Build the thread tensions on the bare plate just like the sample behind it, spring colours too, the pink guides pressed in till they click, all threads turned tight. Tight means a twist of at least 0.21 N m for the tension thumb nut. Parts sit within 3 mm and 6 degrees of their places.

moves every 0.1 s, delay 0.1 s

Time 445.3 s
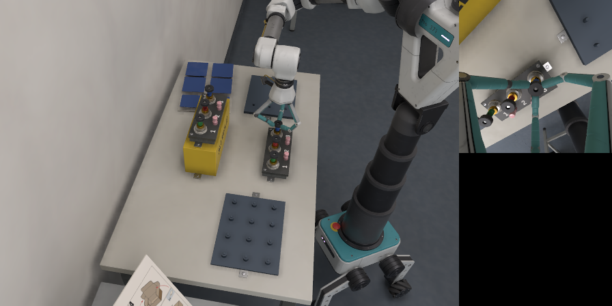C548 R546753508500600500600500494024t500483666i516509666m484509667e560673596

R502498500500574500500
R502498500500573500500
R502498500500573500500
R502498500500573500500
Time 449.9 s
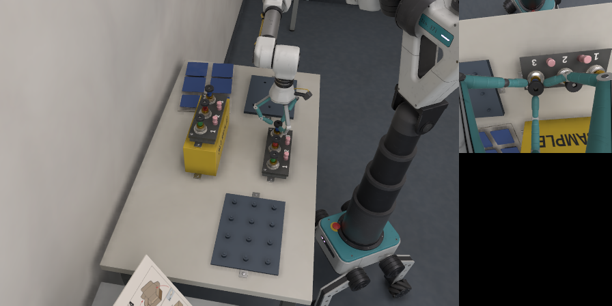C548 R546753509500600500440500420034t500477667i520512667m479512667e554661595

hold
hold
hold
R501499500500501500500t500502500i498499500m502499500
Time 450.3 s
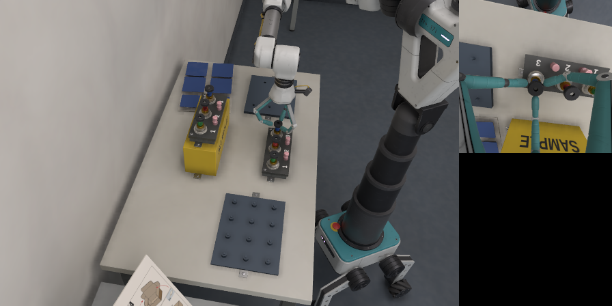C548 R547753509500600500450500414034t500477667i520512667m480512667e554661595

R501499500500503500500t500504500i496498500m504498500
R501499500500504500500t500504500i496498500m504498500
R501499499500504500500t500504500i496498500m504498500
R501499499500504500500t500504501i501500500m501500500
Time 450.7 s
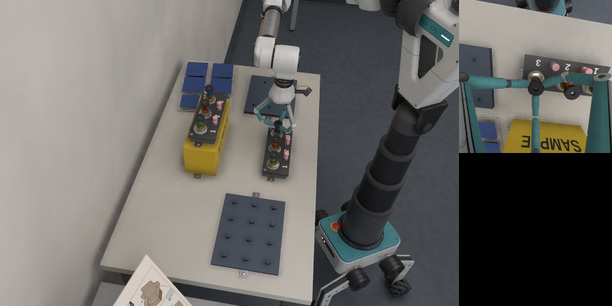C548 R546753509500600500447500415027t500481667i517510668m483510668e554661595

R501499499500508500500t500501500i498499499m502499499
R501499499500525500500t500504497i493496496m506496496
R501499499500546500500t500508494i488493494m511493494
R502499499501562500500i490495495m509494495
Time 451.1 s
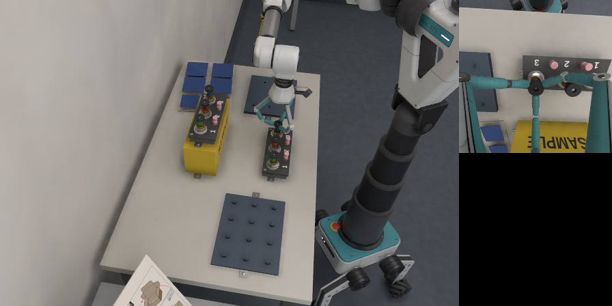C548 R546753509501600500430500429024t500482667i517509667m485509667e555662595

R502498499501570500500
R502498499501572500500i489495495
R501498499500573500500t500508496i488494494m510494495e504501504
R501498499500574501500
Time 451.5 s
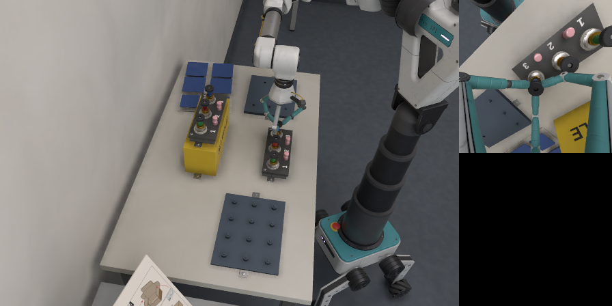C548 R547753509501600500400501498023t500482666i516509667m485509667e556664595

R501498499500574501500
R501498499500574500500m510495495
R501498499500574500500
R500498499500574500500
